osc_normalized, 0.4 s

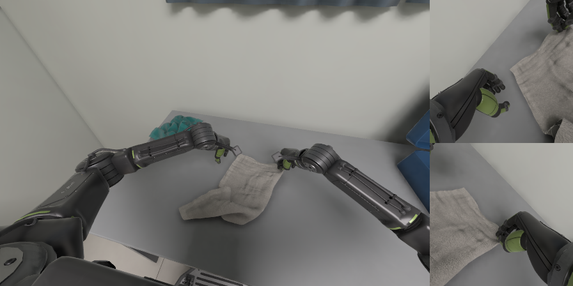R 525 -167 812, -1 1 -100, 99 14 -1, 0, tips 17 51 120, 22 57 125, 4 56 124, -13 52 122, -28 54 109. L 514 81 834, -1 1 -100, -96 28 1, 30, tips 15 -24 124, 21 -70 125, 4 -70 125, -12 -70 121, -28 -73 110. Base. Head 13 45. Camera 102 17 1338, 69 15 -71, 22 -98 0

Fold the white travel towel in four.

[-0.003, 0.009, -0.001, 0.000, 0.000, 0.000, 1.00, 0.000, 0.000, 0.000, 0.000, 0.000, 0.000, 0.000, 0.000, 0.000, 0.000, 0.000, 0.000, 0.000, 0.000, 0.000, 0.003, 0.009, -0.001, 0.000, 0.000, 0.000, 0.36, 0.000, 0.000, 0.000, 0.000, 0.000, 0.000, 0.000, 0.000, 0.000, 0.000, 0.000, 0.000, 0.000, 0.000, 0.000, 0.000, 0.000, 0.000, 0.000, 0.000]
